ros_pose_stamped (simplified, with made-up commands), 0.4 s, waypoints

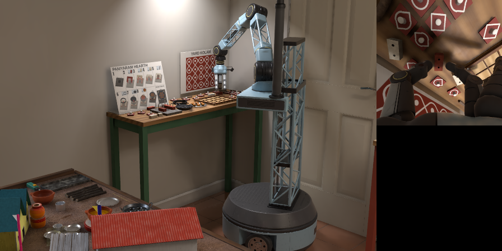R 523 -508 51, -2 5 -100, -35 93 5, 31, tips 0 -29 176, 30 125 156, 0 26 178, -30 124 157. Base. Camera -699 3164 770, 36 -90 -25, -93 -37 0
pose: {position: {x: 0.5231, y: -0.5076, z: 0.0507}, orientation: {x: 0.180, y: -0.983, z: -0.024, w: 0.004}}
gripper: {position: 0.0309}
thumb: {thumb_x: 0.0000, thumb_y: -0.0286, thumb_z: 0.1764}
index: {index_x: 0.0303, index_y: 0.1250, index_z: 0.1563}
middle: {middle_x: 0.0000, middle_y: 0.0256, middle_z: 0.1780}
ring: {ring_x: -0.0303, ring_y: 0.1245, ring_z: 0.1570}
base: {forward: 0.0000, left: 0.0000, turn_left: 0.000}

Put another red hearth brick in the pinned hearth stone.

pose: {position: {x: 0.5240, y: -0.5068, z: 0.0245}, orientation: {x: 0.180, y: -0.983, z: -0.025, w: 0.005}}
gripper: {position: 0.0228}
thumb: {thumb_x: 0.0000, thumb_y: -0.0226, thumb_z: 0.1754}
index: {index_x: 0.0303, index_y: 0.1249, index_z: 0.1564}
middle: {middle_x: 0.0000, middle_y: 0.0206, middle_z: 0.1780}
ring: {ring_x: -0.0303, ring_y: 0.1246, ring_z: 0.1568}
base: {forward: -0.0002, left: 0.0000, turn_left: 0.000}
